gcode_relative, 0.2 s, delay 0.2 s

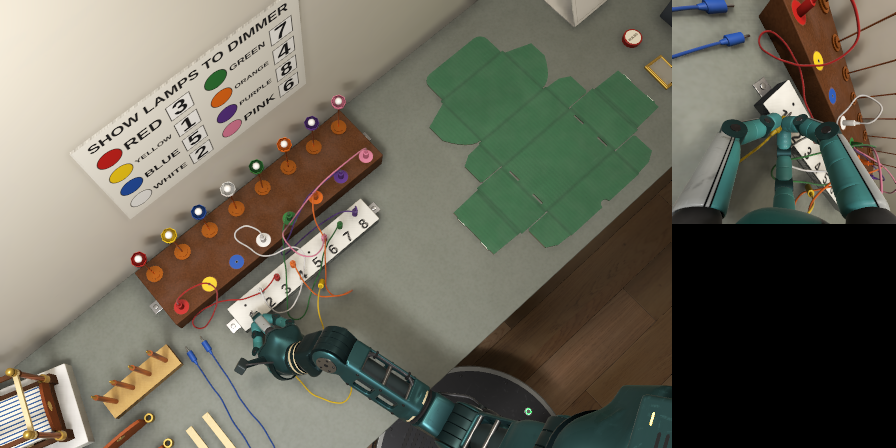R 588 -55 826, 70 -32 -64, -8 -92 38, 4, tips 0 -12 153, 4 3 150, -12 7 153. Base. Camera 352 89 2211, 13 -27 -96, -91 -41 0

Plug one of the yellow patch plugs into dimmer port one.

G91 G1 X0.0 Y0.0 Z0.0 A0.0 B0.0 C0.0 S0.0
M100 (thumb) 1.0 0.9 -0.6
M100 (index) -1.3 -1.0 -1.6
M100 (middle) 2.4 -1.1 -1.5
